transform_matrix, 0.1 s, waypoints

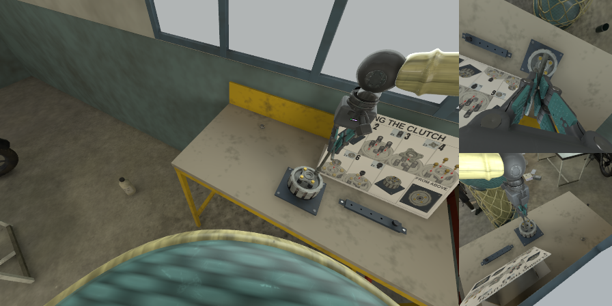R 575 -248 281, -1 0 -100, 27 96 0, 8. Base. Camera 126 11 729, 63 10 -77, 15 -99 0
matrix: -0.962 0.271 -0.009 0.575 0.271 0.963 0.003 -0.248 0.009 0.000 -1.000 0.281; gripper: 0.008
base: 0.000 0.000 0.000

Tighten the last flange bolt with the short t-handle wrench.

matrix: -0.599 0.801 0.003 0.575 0.801 0.599 0.002 -0.248 0.000 0.003 -1.000 0.282; gripper: 0.000
base: 0.000 0.000 0.001
